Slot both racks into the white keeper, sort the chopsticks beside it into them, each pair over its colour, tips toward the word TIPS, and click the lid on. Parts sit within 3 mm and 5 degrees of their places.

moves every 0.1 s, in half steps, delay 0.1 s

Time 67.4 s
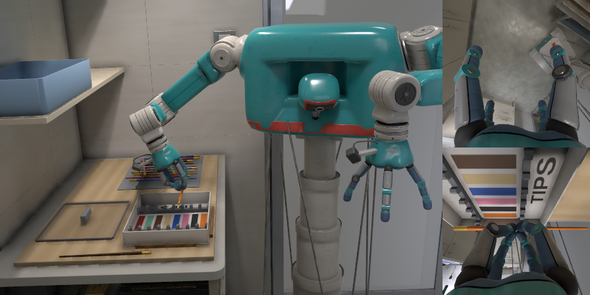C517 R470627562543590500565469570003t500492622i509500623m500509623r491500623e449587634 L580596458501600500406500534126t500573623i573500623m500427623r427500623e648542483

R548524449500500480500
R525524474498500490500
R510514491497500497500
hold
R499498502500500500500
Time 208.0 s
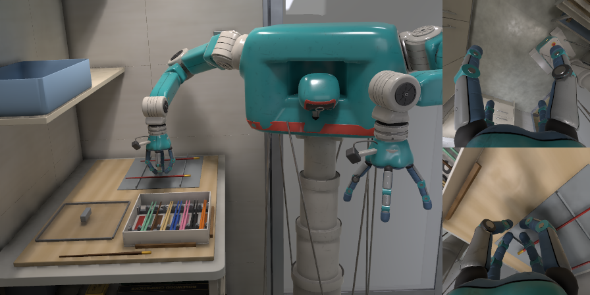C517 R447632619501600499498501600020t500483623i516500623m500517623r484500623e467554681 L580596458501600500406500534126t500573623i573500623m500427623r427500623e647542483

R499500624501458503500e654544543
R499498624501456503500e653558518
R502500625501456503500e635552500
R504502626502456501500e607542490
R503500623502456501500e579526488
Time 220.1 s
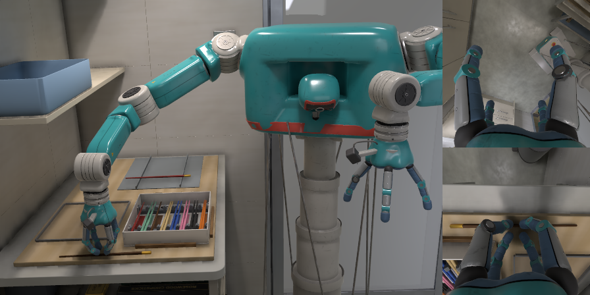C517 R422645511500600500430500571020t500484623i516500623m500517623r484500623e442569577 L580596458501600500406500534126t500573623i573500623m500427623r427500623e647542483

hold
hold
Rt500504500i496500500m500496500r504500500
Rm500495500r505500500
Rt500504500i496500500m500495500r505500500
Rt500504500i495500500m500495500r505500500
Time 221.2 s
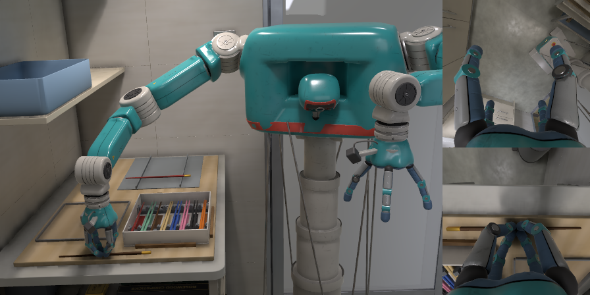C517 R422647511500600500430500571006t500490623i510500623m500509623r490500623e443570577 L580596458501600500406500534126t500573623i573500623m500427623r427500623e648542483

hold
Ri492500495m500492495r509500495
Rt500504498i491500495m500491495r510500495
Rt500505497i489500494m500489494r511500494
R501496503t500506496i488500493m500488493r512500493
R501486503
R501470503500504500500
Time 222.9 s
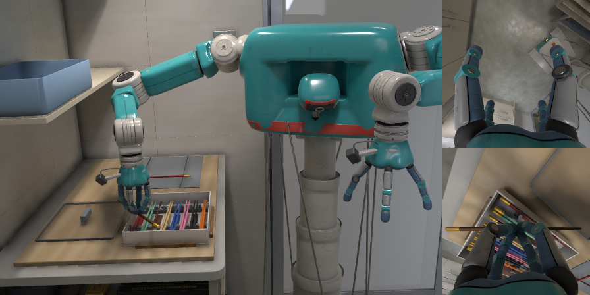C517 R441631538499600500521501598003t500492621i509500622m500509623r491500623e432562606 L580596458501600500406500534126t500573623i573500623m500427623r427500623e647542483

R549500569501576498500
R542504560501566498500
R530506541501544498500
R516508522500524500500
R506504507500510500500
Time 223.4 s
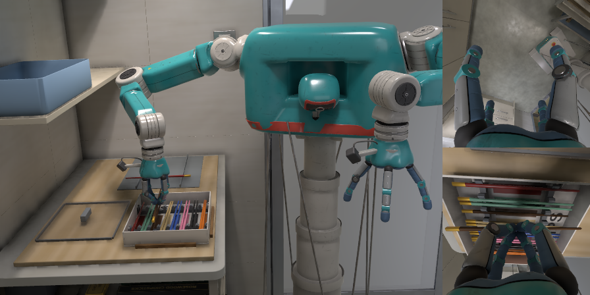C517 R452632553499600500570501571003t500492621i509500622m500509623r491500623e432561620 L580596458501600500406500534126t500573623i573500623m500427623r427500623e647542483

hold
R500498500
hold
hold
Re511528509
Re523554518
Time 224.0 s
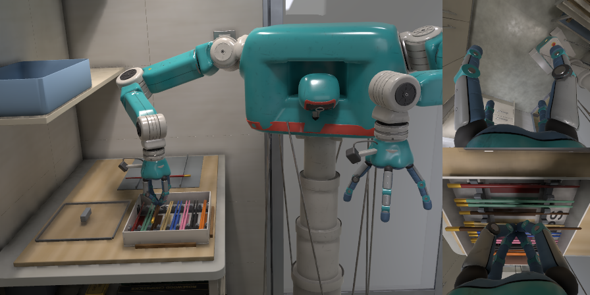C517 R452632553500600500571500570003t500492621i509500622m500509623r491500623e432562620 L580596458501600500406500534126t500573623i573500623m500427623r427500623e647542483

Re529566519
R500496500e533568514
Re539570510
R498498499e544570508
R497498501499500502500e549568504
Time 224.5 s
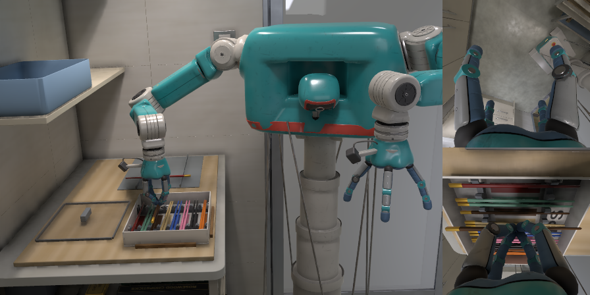C517 R452632553500600500571500570003t500492621i509500622m500509623r491500623e443582624 L580596458501600500406500534126t500573623i573500623m500427623r427500623e647542483

Re553566499
Re555564493
R500498500e556560487
Re554554486
hold
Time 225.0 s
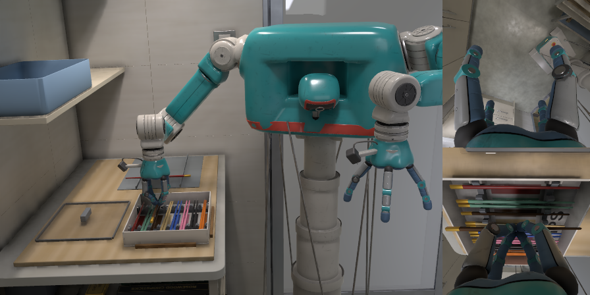C517 R452633553500600500571500570003t500492621i509500622m500509623r491500623e454596623 L580596458501600500406500534126t500573623i573500623m500427623r427500623e647542483

hold
hold
R500496500
hold
R502500501
R502506501502500501500
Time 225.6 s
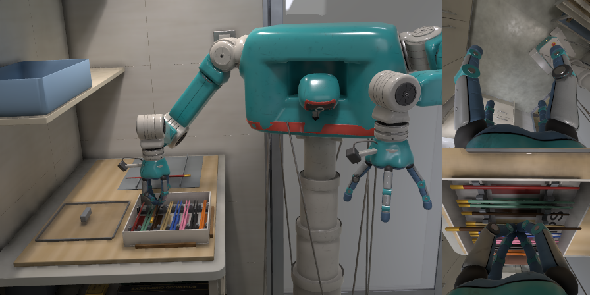C517 R452633553500600500571500570003t500492621i509500622m500509623r491500623e458599622 L580596458501600500406500534126t500573623i573500623m500427623r427500623e647542483

R501516503e495494502
R500528500e488488508
R499536502e487488510
R499530502501502498500e489490506
R502516501t500506497e492492503
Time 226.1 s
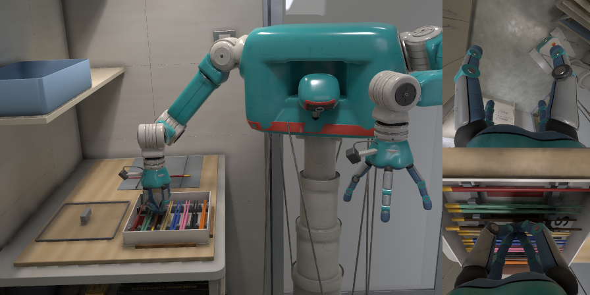C517 R452640553500600501571499570003t500492621i509500622m500509623r491500623e456598623 L580596458501600500406500534126t500573623i573500623m500427623r427500623e648542483

R502506501500500500500t500502499i493500496m500493496r507500496
Rt500497501i501500499m500501499r499500499
Rt500494502i505500501m500505501r495500501
Rt500494502i505500501m500506501r494500501
hold
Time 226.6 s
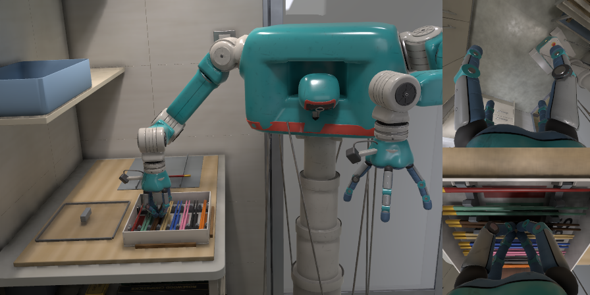C517 R452641553500600502572499570009t500488623i511500622m500511623r489500623e455597624 L580596458501600500406500534126t500573623i573500623m500427623r427500623e648542483

Rt500498500
Rm500501500r499500500
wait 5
R500496500
hold
hold
R499488508500496500500t500499500i502500500m500502500r498500500e485484509
R498474521500488500500t500498500e466462522
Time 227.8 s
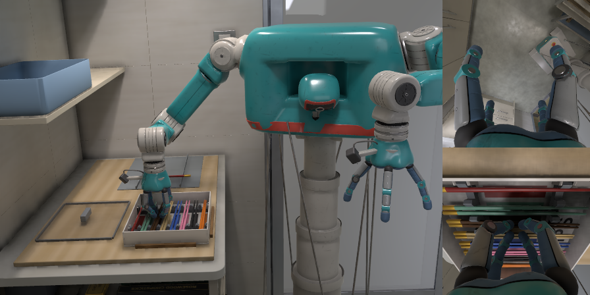C517 R452641553500600502571499570016t500485623i514500623m500514623r486500623e455597624 L580596458501600500406500534126t500573623i573500623m500427623r427500623e647542483

R496460550500474500500i502500500r498500500e451432553
R495452581500460500500e456420581
R493466602498450499500r499500500
R490484613498442499500
R489494615498440499500
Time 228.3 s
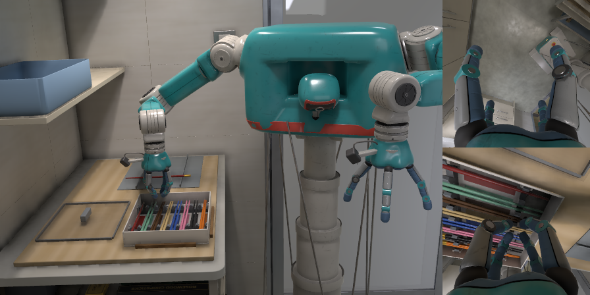C517 R450632572500600501544500590019t500484623i516500623m500516623r484500623e446580640 L580596458501600500406500534126t500573623i573500623m500427623r427500623e647542483

R491498616498440499500
R492500614499440502500e539420602
R489500615499438502500e553428595
R489500615500438500500e557428584
R489498617502438501500e574448580
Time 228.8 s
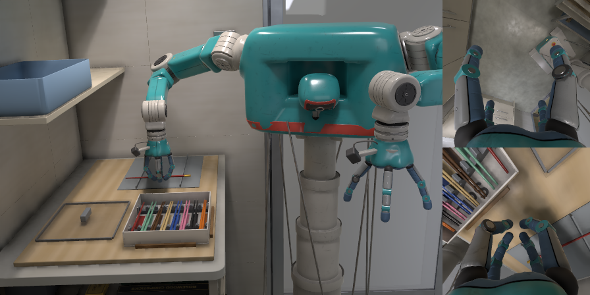C517 R448632603500600499488501599019t500484623i516500623m500516623r483500623e453557669 L580596458501600500406500534126t500573623i573500623m500427623r427500623e647542483

R489500617501440503500e600480580
R489502615501440503500e617506572
R490514604501444503500e613530551
R490526589501450503500e600546530
R493528560502466501500e571546513
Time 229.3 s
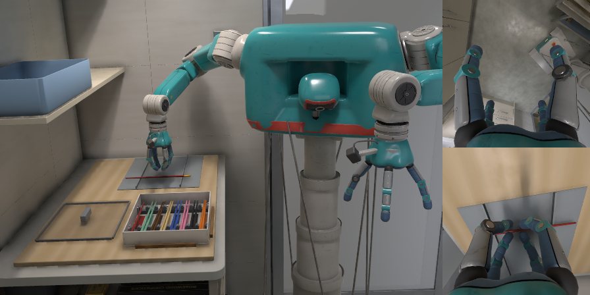C517 R445634633499600499439500579019t500484623i516500623m500516623r483500623e480552688 L580596458501600500406500534126t500573623i573500623m500427623r427500623e647542483

R498522530500482500500e539534501
R500512511500492500500e518520499
hold
hold
hold
R496508500500502500500e502516494
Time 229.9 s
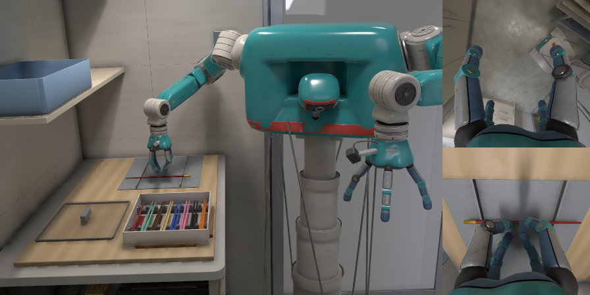C517 R444638639500600500429500571020t500484623i516500623m500516623r483500623e490560689 L580596458501600500406500534126t500573623i573500623m500427623r427500623e647542483

R491520500500504500500e505532489
R494524499500504500500e509536489
R498522499t500504500i496500500m500495500r504500500e511534490
R500512500t500505500i495500500r505500500e512526492
R500504500t500505500i495500500m500494500r505500500e511520494
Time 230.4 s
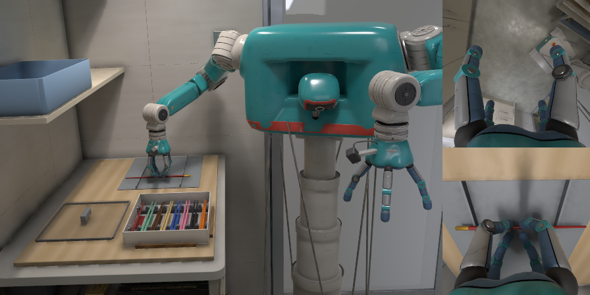C517 R443644639500600500431500572016t500485623i515500623m500515624r485500623e493568687 L580596458501600500406500534126t500573623i573500623m500427623r427500623e647542483

Rt500505500i494500500m500494500r506500500
Rt500505500i494500500m500494500r506500500
Rt500501499i497500498m500497498r503500498
Rt500504497i493500495m500492495r508500495
R500498500t500508494i488500492m500487491r512500492
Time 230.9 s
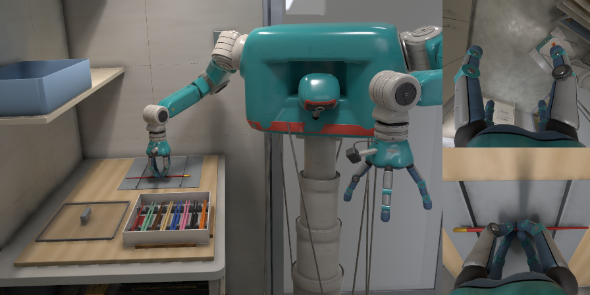C517 R443644639500600500431500572008t500489624i511500624m500511624r489500624e494569687 L580596458501600500406500534126t500573623i573500623m500427623r427500623e647542483

R499488497500502500500t500507496i491500495m500490494r509500495e508512497
R500472491500506500500t500504498i493500496m500493496r506500497e514520493
R499450467500518500500t500504498i492500495m500491495r508500496e498522488
R499436436500532500500t500505497i490500494m500490494r509500495e472526479
R497446407500546500500t500506497i489500494m500489494r510500495
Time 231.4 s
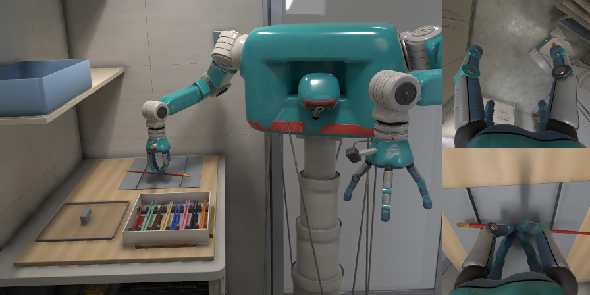C517 R443638635500600500436500577004t500491622i510500622m500509622r491500622e495572685 L580596458500600500406500534126t500573623i573500623m500427623r427500623e647542483

R496468387501556498500i488500493m500488493r511500494e429556443
R498484379499562497500e420556428
R496492378498564499500e407534427
R498496379497562501500e399508430
R499498382495562502500e412512421
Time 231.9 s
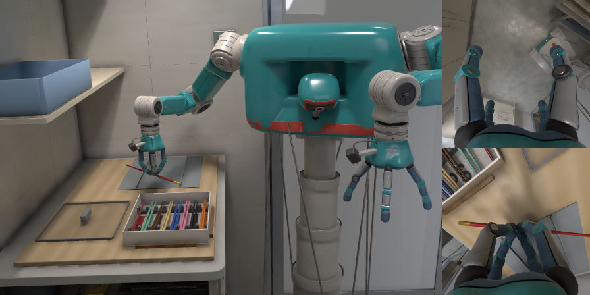C517 R442630602499600500487500599004t500491622i510500622m500509622r492500622e469584666 L580596458501600500406500534126t500573623i573500623m500427623r427500623e648542483

R498498379491564507500e431522413
R500498378488564512500e442522407
R501496376488564517500e439508399
R499498382491562520500e437498390
R498500388494560519500e443494384
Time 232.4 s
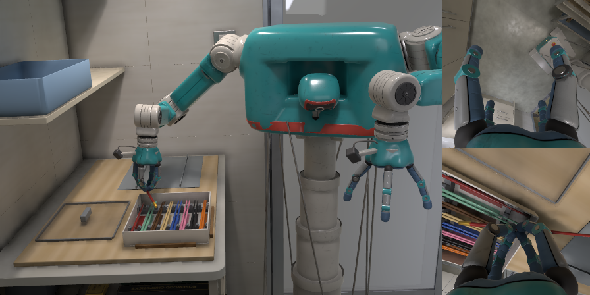C517 R441630572488599495538509592004t500491622i510500622m500509622r492500622e455588646 L580596458500600500406500534126t500573623i573500623m500427623r427500623e648542483

R501502402495552515500e459496388
R501506433497534512500e478498421
R502508466499518508500e490500457
R502504490499508502500e498500484
R501498498
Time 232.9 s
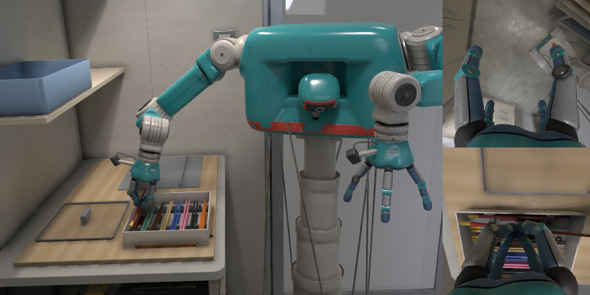C517 R440632550472596501568519570004t500491622i510500622m500509622r492500622e445587621 L580596458501600500406500534126t500573623i573500623m500427623r427500623e648542483

R500496500
hold
R501498503497500501500
R499498506491498500500e492486523
R500498511483494499500e485472539
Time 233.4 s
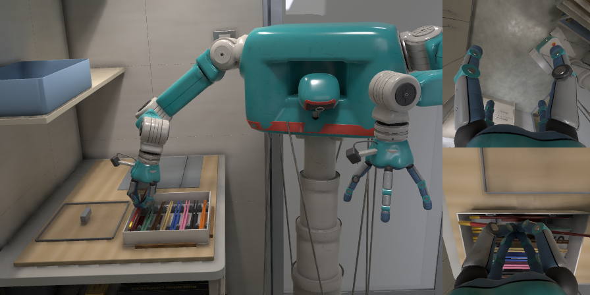C517 R440632550473596500569520569004t500491622i510500622m500509622r492500622e445587621 L580596458501600500406500534126t500573623i573500623m500427623r427500623e648542483

R499502513480494500500e493476547
R499508513482496501500
R499524508489498500500
R499536502496498500500
R500532500
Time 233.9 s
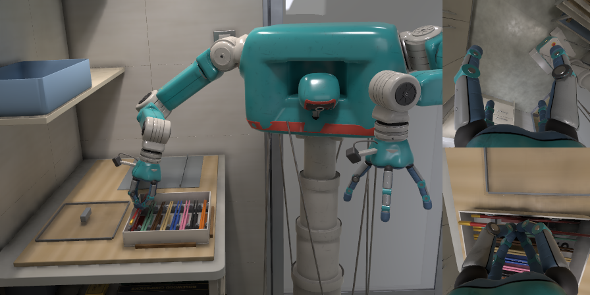C517 R440636552473595485566530569004t500491622i510500622m500509622r492500622e445584631 L580596458501600500406500534126t500573623i573500623m500427623r427500623e647542483

R499520502i488500494r510500494
R499510502t500504498i492500496m500492496r507500496
Rt500499500i499500499m500500499r500500499
Rt500495501i504500501m500505501r495500501
R502496501t500494501i505500501m500506501r494500501
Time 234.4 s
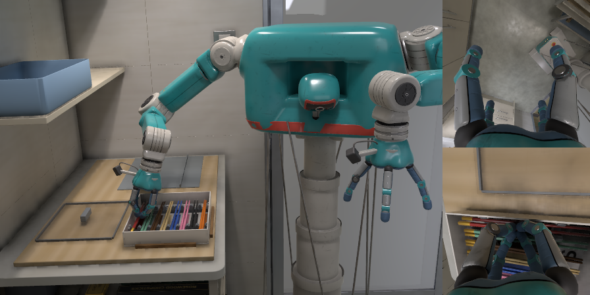C517 R439641552472595485566530569004t500491622i510500622m500509622r491500622e446585631 L580596458501600500406500534126t500573623i573500623m500427623r427500623e647542483

Ri505500501
Ri504500501
Ri504500501m500501500
hold
hold
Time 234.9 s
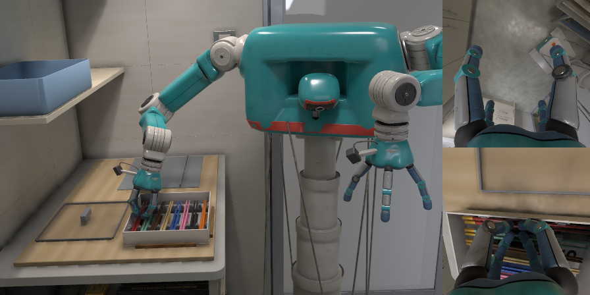C517 R440641552472595485566530569016t500485623i513500623m500514623r486500623e446585631 L580596458501600500406500534126t500573623i573500623m500427623r427500623e647542483

R501486503
R501474503t500496500i508500501m500504500r496500500
R501468503501500498500t500489500i513500500m500511500r489500500
R501466503502500496500i510500500m500511500r489500500
R490478502508502486500
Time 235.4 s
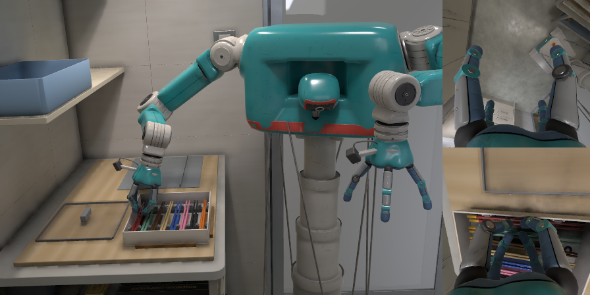C517 R440637552473595485566530569023t500481623i520500624m500517623r483500623e445583631 L580596458501600500406500534126t500573623i573500623m500427623r427500623e647542483

R478492501515502476500i502500500
R471498501518502469500
R471496501516502468500
R480498502512502477500
R490500502505500489500
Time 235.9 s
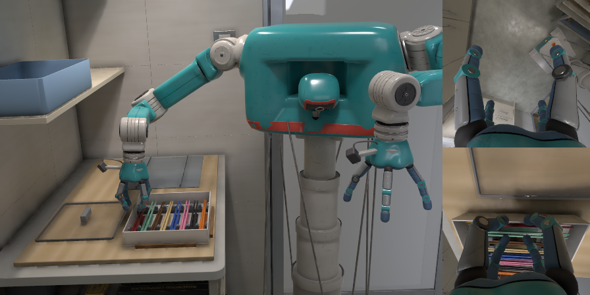C517 R435634552494600497572506570038t500474623i526500623m500526623r474500623e441580626 L580596458501600500406500534126t500573623i573500623m500427623r427500623e648542483

R499510502502500496500
R500518500
R500518500
R500514500
R501508503
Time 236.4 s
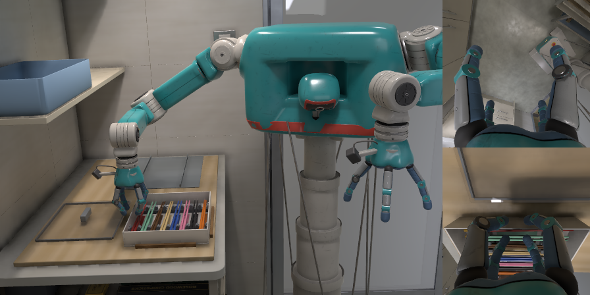C517 R434638552500600500572500569038t500474623i526500623m500526623r474500623e442581624 L580596458501600500406500534126t500573623i573500623m500427623r427500623e648542483

hold
hold
hold
R502502501497500501500
R504506502496502500500
R503506503
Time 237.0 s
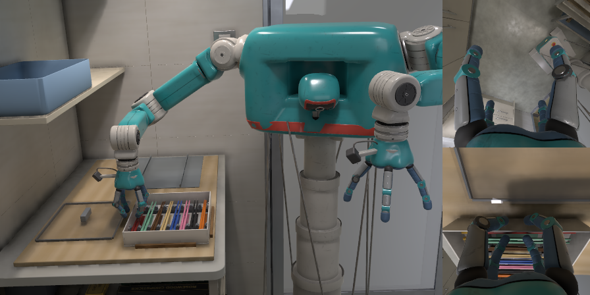C517 R434639552499600499572501569038t500474623i526500623m500526623r474500623e442581625 L580596458501600500406500534126t500573623i573500623m500427623r427500623e647542483

R501506503
R500506500
R500504500
hold
hold
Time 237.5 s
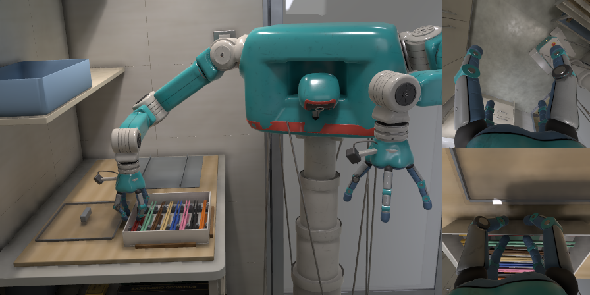C517 R434641552500600498573502569038t500474623i526500623m500526623r474500623e443582625 L580596458501600500406500534126t500573623i573500623m500427623r427500623e647542483

R500498500
R501498498
hold
R501498498
R502498496
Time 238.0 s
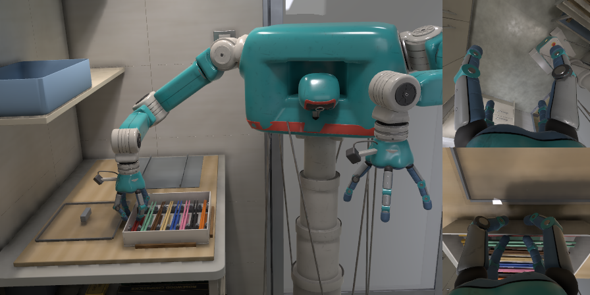C517 R434641552500600498573502569038t500474623i526500623m500526623r474500623e443582625 L580596458501600500406500534126t500573623i573500623m500427623r427500623e647542483

hold
hold
R500498500
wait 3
R499494502
R499492502
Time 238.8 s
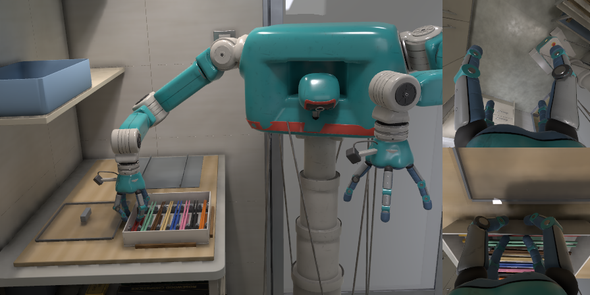C517 R434641551500600498573502569038t500474623i526500623m500526623r474500623e443582624 L580596458501600500406500534126t500573623i573500623m500427623r427500623e647542483

R499490502
hold
hold
hold
R497484501r501500500
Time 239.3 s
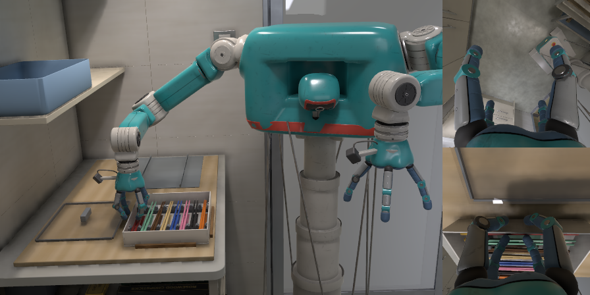C517 R434640551500600498573502569038t500474623i526500623m500526623r474500623e442582624 L580596458501600500406500534126t500573623i573500623m500427623r427500623e647542483

R489468504
R461456514502500501500
R431456523e483468510
R402470530503500499500e483470508
R386490536503498499500e486472503
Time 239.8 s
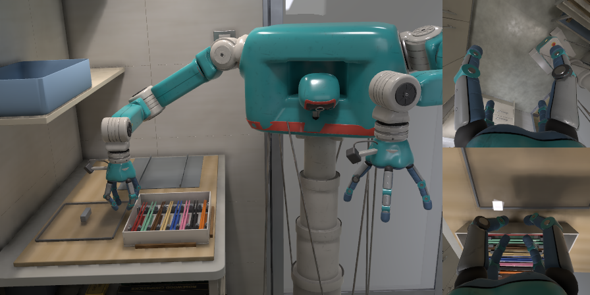C517 R426632554499600499573501569038t500474623i526500623m500526623r475500623e439577626 L580596458501600500406500534126t500573623i573500623m500427623r427500623e647542483

R386508536e489480495
R400522531e495492487
R431526523
R464524513
R486514507
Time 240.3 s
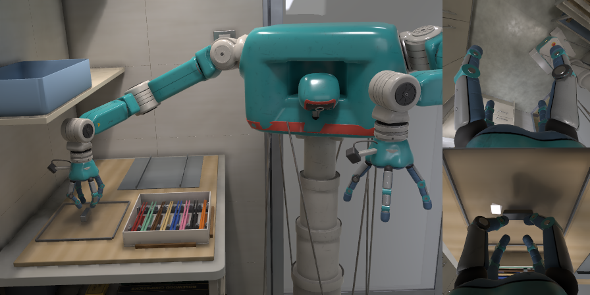C517 R399636562501600500572500569038t500474623i526500623m500526623r475500623e437573623 L580596458501600500406500534126t500573623i573500623m500427623r427500623e648542483

hold
hold
R502504501
R502510501
R502518501
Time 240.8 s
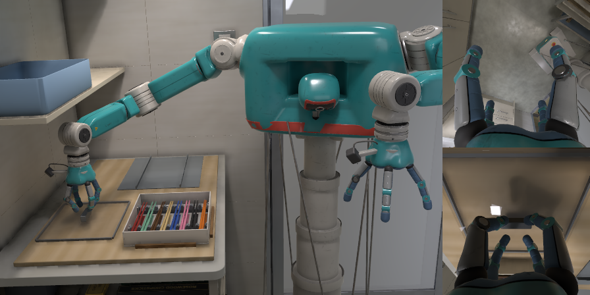C517 R398638563500600500572500569038t500474623i526500623m500526623r475500623e437573623 L580596458501600500406500534126t500573623i573500623m500427623r427500623e648542483

R501524503499502502500
R501522503
R499514502t500504500i495500500m500496500r504500500
R500506500t500505500i494500500m500495500r505500500
Rm500495500
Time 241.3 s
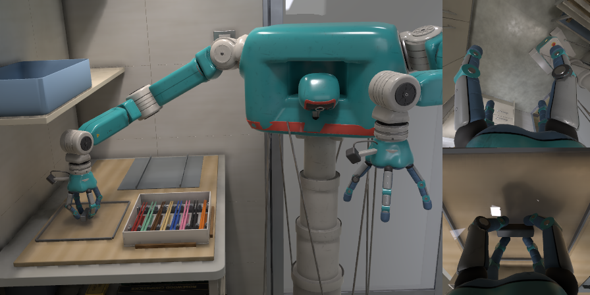C517 R398644563499600500573501569033t500477623i523500624m500523623r477500623e438576622 L580596458501600500406500534126t500573623i573500623m500427623r427500623e647542483

Rt500505500i494500500m500495500r505500500
Rt500505500i494500500m500495500r505500500
Rt500505500i494500500m500495500r505500500
Rt500501499i497500498m500498499r502500499
Rt500511494i482500490m500483491r517500491
Rt500521487i469500479m500470480r530500480
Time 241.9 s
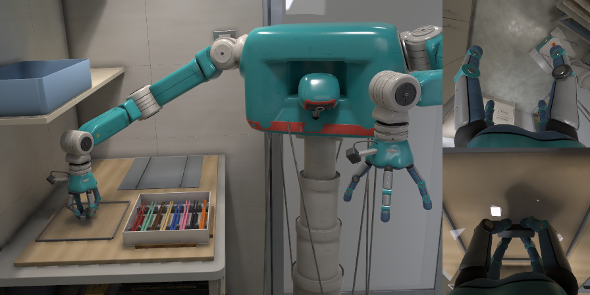C517 R398644563499600500573501569023t500482623i518500623m500518623r481500623e438576622 L580596458501600500406500534126t500573623i573500623m500427623r427500623e647542483

R501494503t500527482i462500470m500463471r537500470
R502484501t500525483i464500471m500465472r536500472
R502472501
R511452500
R527436499
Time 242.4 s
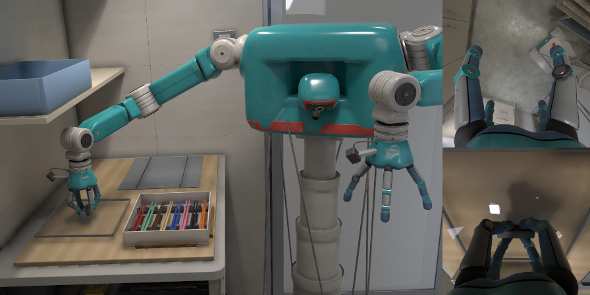C517 R399639563499600499573501569019t500485622i516500623m500517622r483500622e437573624 L580596458501600500406500534126t500573623i573500623m500427623r427500623e647542483

R558444492
R586464487e505502524
R605482484501500498500e512516518
R615492482e513522510
R615496482e513524501
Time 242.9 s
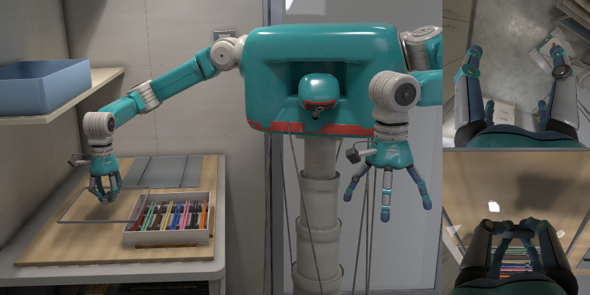C517 R422630559499600500573501569019t500485622i516500623m500517622r483500622e439574629 L580596458501600500406500534126t500573623i573500623m500427623r427500623e647542483

R616498483e515528496
R617496481498498499500e516532487
R615496482e516534479
R603496484t500523485e516536472
R589496486501500498500
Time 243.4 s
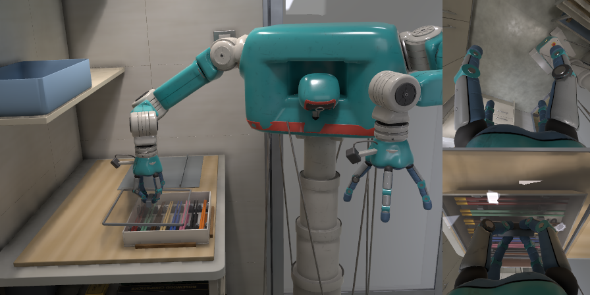C517 R449631554499600499572501569019t500485621i516500623m500517622r483500622e442580627 L580596458501600500406500534126t500573623i573500623m500427623r427500623e647542483

R561496489
R530496496
R513496501
hold
hold
